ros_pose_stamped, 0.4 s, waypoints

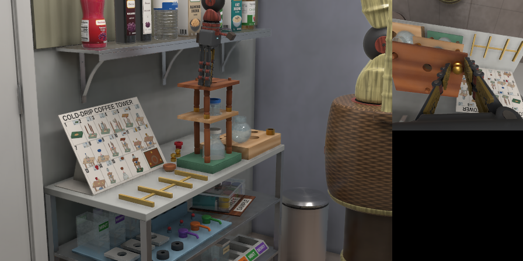R 621 107 342, 8 0 -100, -6 100 -1, 33. Base. Camera -282 1963 657, 44 -87 -24, -89 -45 0
pose: {position: {x: 0.6213, y: 0.1067, z: 0.3416}, orientation: {x: -0.028, y: 0.999, z: -0.002, w: 0.042}}
gripper: {position: 0.0327}
base: {forward: 0.0000, left: 0.0000, turn_left: 0.000}

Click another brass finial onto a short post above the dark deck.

pose: {position: {x: 0.6210, y: 0.1111, z: 0.3743}, orientation: {x: -0.048, y: 0.998, z: -0.002, w: 0.036}}
gripper: {position: 0.0388}
base: {forward: -0.0002, left: -0.0001, turn_left: 0.000}
